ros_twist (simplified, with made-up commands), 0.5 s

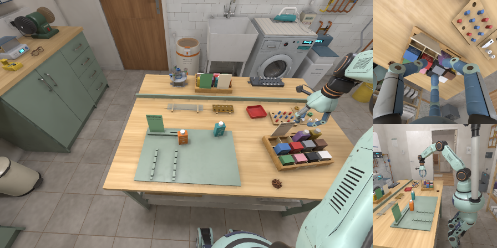R 488 -283 186, 1 0 -100, 20 -98 1, 36, tips 0 -26 146, 23 13 146, -23 13 146. Base. Camera 47 214 683, 62 3 -78, 5 -100 0

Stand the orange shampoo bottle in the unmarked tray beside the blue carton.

twist: {linear: {x: -0.013, y: 0.232, z: -0.002}, angular: {x: 0.00, y: 0.00, z: 0.58}}
gripper: {position: 0.036}
thumb: {thumb_x: 0.000, thumb_y: 0.000, thumb_z: 0.000}
index: {index_x: 0.000, index_y: 0.000, index_z: 0.000}
middle: {middle_x: 0.000, middle_y: 0.000, middle_z: 0.000}
cmd_vel: {linear: {x: 0.000, y: 0.000}, angular: {z: 0.000}}
